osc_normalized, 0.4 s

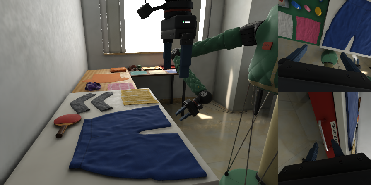R 565 -186 782, 81 0 -58, 58 -2 81, 44. L 819 343 1206, 0 0 -100, 0 -100 0, 110. Base. Camera 979 757 1285, -15 -94 -32, -99 16 -2

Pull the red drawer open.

[-0.012, 0.008, -0.023, -0.013, -0.017, 0.016, 0.20, 0.000, 0.000, 0.000, 0.000, 0.000, 0.000, -1.00, 0.000, 0.000, 0.000]
